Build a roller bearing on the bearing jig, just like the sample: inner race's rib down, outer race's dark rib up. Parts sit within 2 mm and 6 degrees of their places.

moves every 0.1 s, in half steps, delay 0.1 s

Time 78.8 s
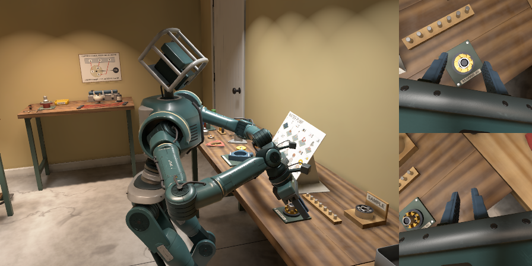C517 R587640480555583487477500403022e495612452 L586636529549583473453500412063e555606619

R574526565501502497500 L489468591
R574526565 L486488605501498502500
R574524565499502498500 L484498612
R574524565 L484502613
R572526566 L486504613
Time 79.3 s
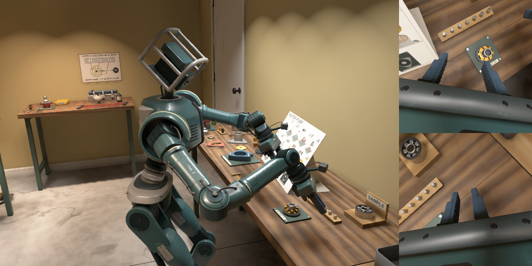C517 R607647497555582486475500403022e516620468 L583629555549583474454499411063e555607645

R569526565501500496500 L486504613503500501500
R559528554 L484502613
R545528537499502498500 L484502612
R526528521 L484502612
R512526509 L486504611
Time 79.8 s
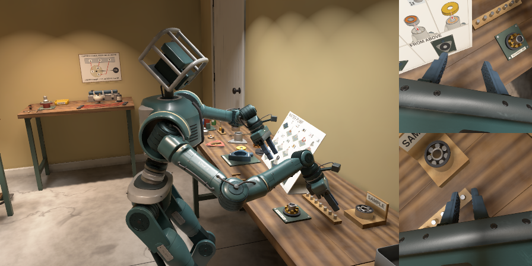C517 R623655512557581484474499403022e527621483 L579629589549583474454500411063e543607675

R503518501 L486502606503500501500
L487500598
L490500574
L493500547
L499500522
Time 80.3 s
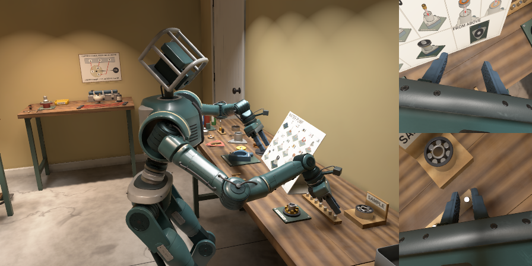C517 R624657512557581485475500403022e527622484 L576629611549584475454500411063e526602695

L500502506
hold
L500500500
R500502500500500500497
R501510502
R501520502
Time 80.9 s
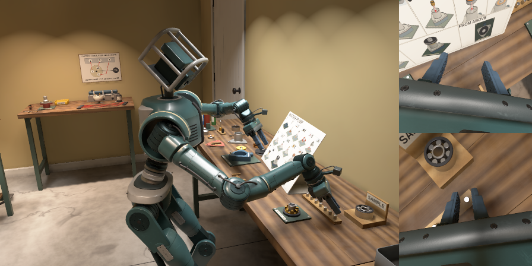C517 R624658512557581485474500403019e527622484 L576629612548584475454500411063e525602695

R501522502
R500520500
R500512500
hold
hold
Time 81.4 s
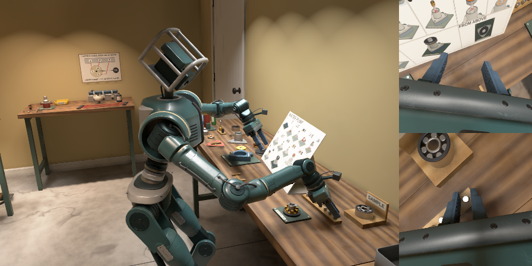C517 R624662512557581485475500403019e527624484 L576629612549584475454500411063e525602695

R500500500502500499489
hold
R500500500
hold
hold
R500500500500500500497
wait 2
R500486500
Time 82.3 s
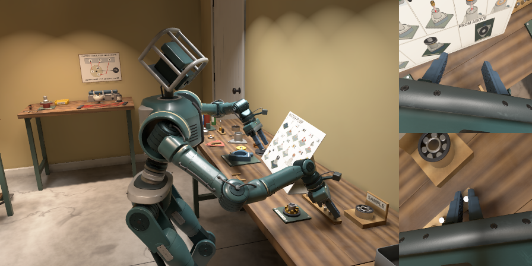C517 R624662512557581485475500403011e527624484 L576629612549584475454500411063e525602695

R500472500
R494454502
R485446505
R467452516
R448470522
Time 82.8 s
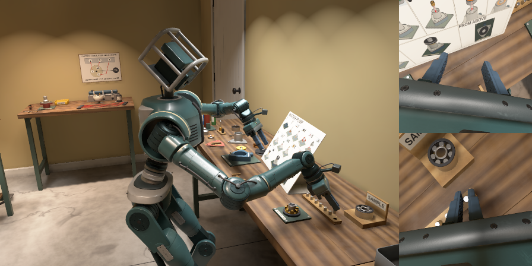C517 R622652513557581485475500403011e527621482 L576629612548584475454500411063e525602695

R428488531498500501500
R414498539
R407502543
R408502540500500500500e476512481
R412502539e486496477
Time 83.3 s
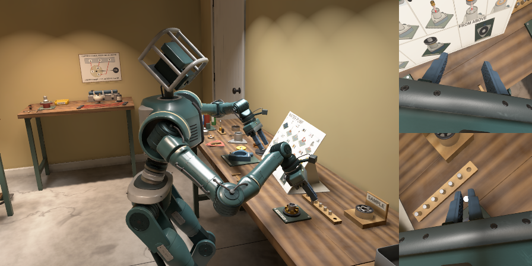C517 R600649523557580485475500403011e520625476 L576629612548584475454500411063e525602695

R421504536e495482479
R442512527e498488488
R463520515
R483528506
R496526501
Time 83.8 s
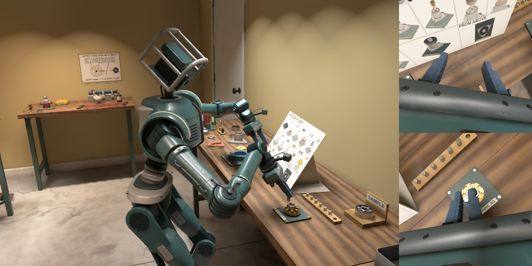C517 R584653530557580485475500403011e518624473 L576629612548584475454500411063e525602695

R500518500
hold
hold
hold
R502502499
R503504497
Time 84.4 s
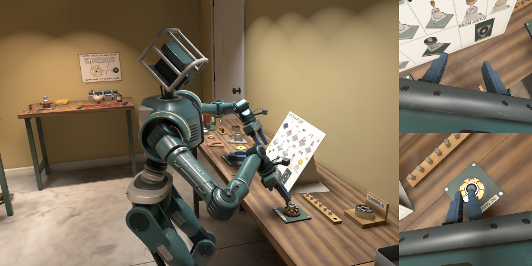C517 R584655530557581485475500403011e517625473 L576629612549584475454500411063e525602695

R501508497
R502510499
R500508500
R500504500
hold
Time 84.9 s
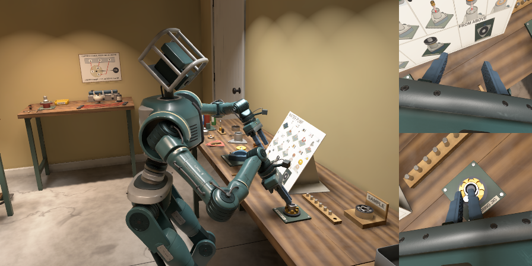C517 R585657530557581485475500403011e517625473 L576629612549584475454500411063e525602695

hold
R500500500500500500506
hold
hold
hold
R500492500
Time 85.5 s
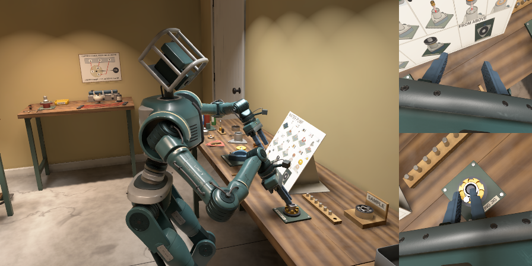C517 R585657530557581485475500403017e517626473 L576629612549584475454500411063e525602695

R502480499
R514474497500496500505
R535478492500490500500
R562488485500486500500
R588496478500480500500
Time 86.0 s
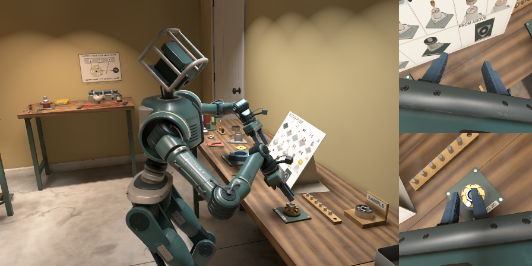C517 R592652528558581489481500402022e519622473 L576629612549584475454500411063e525602695

R603498475500476500500
R609498473500474500500
R600502476502476499500
R580508481502480499500
R555518487499486498500
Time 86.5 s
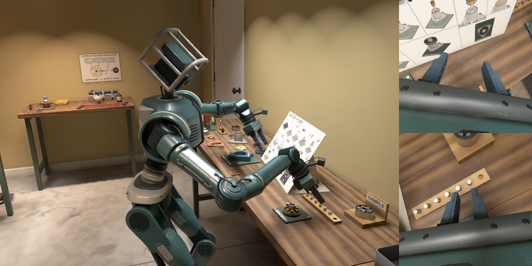C517 R617653521558581500500500400022e525617476 L576629612549584475454500411063e525602695

R530526494499492498500
R510524499
R502512499
hold
hold
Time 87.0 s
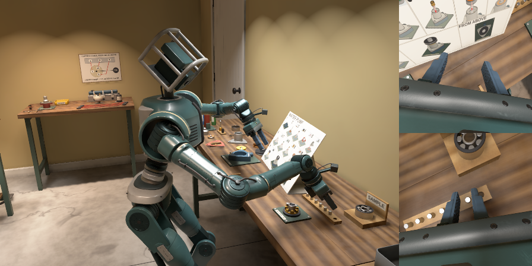C517 R622657520559581503505500400022e526618478 L576629612549584475454500411063e525602695

R500512500500498500497
R500520500500498500497
R500522500
R500518500
R500512500
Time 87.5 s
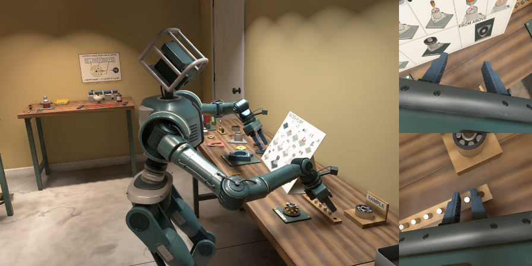C517 R622661520559581504506500400019e526619479 L576629612549584475454500411063e525602695

hold
hold
R500500500500500500489
hold
hold
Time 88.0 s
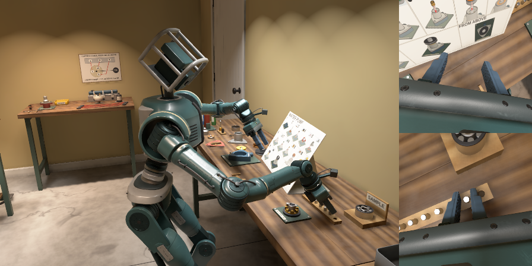C517 R622662520559581504506500400011e526620479 L576629612549584475454500411063e525602695

hold
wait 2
R500484500
R497466499
R489448500
R473442503
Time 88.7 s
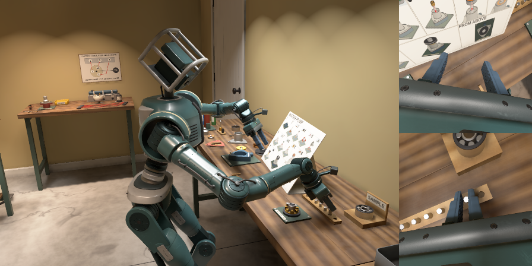C517 R622657520559581503506500400011e526617477 L576629612549584475454500411063e525602695

R450456509
R426478511
R407494513
R401498513
R419508511
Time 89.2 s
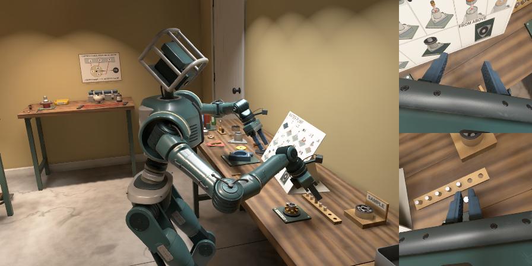C517 R604649523559581504506500400011e517617467 L576629612548584475454500411063e525602695

R444518509
R470528506
R488530502
R498520501
R500508500
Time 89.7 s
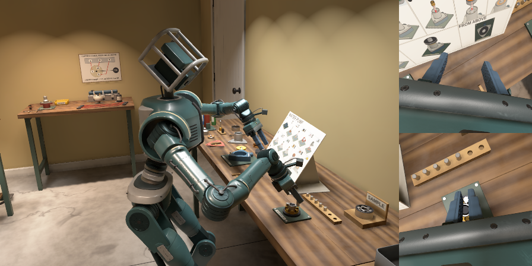C517 R593655524559581504506500400011e512620465 L576629612548584475454500411063e525602695

hold
hold
hold
R498504501
R498508501
R498510501
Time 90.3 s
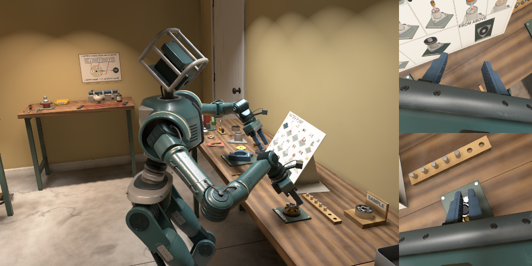C517 R593656525559581504506500400011e512621465 L576629612549584475454500411063e525602695

R500510500500502500500e499498498
R500510500
R500508500
hold
hold
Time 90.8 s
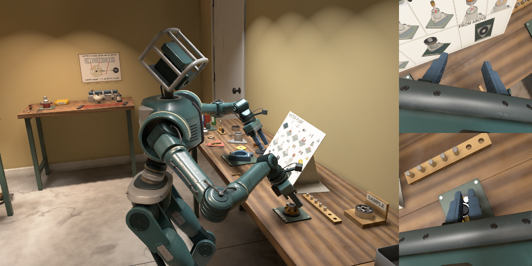C517 R593658524559581503505500400011e512621465 L576629612549584475454500411063e525602695

hold
R500500500500500500506
hold
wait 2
R500494500
R500484500
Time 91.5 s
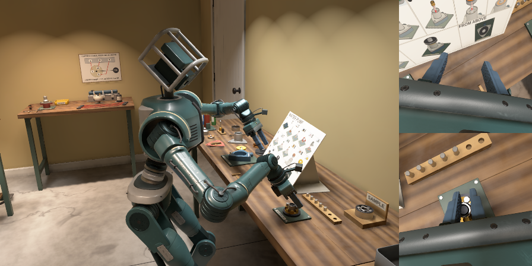C517 R593658524559581503505500400017e512621465 L576629612549584475454500411063e525602695

R509476501500498500505
R522478503
R542484504
R563492505500498500500
R579498508
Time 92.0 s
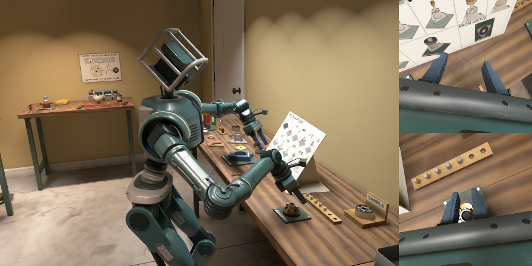C517 R599653525559581504507500400022e518619469 L576629612549584475454500411063e525602695

R586500510500496500500
R577504509
R560510507
R537516504
R520520502
